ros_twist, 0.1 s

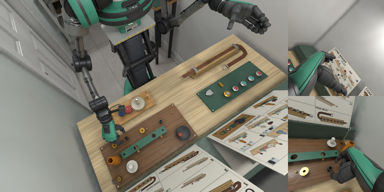R 503 -344 59, 16 25 -95, 82 -57 -1, 19, tips 15 23 124, 15 71 125, 6 44 74, -10 40 66, -22 39 60. L 486 260 391, 80 -60 -5, -60 -80 -2, 96, tips 15 12 123, 21 -106 124, 4 -106 125, -13 -107 122, -28 -104 102. Base. Camera 684 -247 770, -40 14 -91, 51 86 -9

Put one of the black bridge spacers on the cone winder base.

right_twist: {linear: {x: 0.018, y: 0.011, z: -0.082}, angular: {x: 0.00, y: 0.00, z: 0.00}}
right_gripper: {position: 0.019}
right_thumb: {thumb_x: 0.000, thumb_y: 0.000, thumb_z: 0.000}
right_index: {index_x: 0.000, index_y: 0.000, index_z: 0.000}
right_middle: {middle_x: 0.000, middle_y: 0.000, middle_z: 0.000}
right_ring: {ring_x: 0.000, ring_y: 0.000, ring_z: 0.000}
right_little: {little_x: 0.000, little_y: 0.000, little_z: 0.000}
left_twist: {linear: {x: 0.000, y: 0.000, z: 0.000}, angular: {x: 0.00, y: 0.00, z: 0.00}}
left_gripper: {position: 0.096}
left_thumb: {thumb_x: 0.000, thumb_y: 0.000, thumb_z: 0.000}
left_index: {index_x: 0.000, index_y: 0.000, index_z: 0.000}
left_middle: {middle_x: 0.000, middle_y: 0.000, middle_z: 0.000}
left_ring: {ring_x: 0.000, ring_y: 0.000, ring_z: 0.000}
left_little: {little_x: 0.000, little_y: 0.000, little_z: 0.000}
cmd_vel: {linear: {x: 0.000, y: 0.000}, angular: {z: 0.00}}
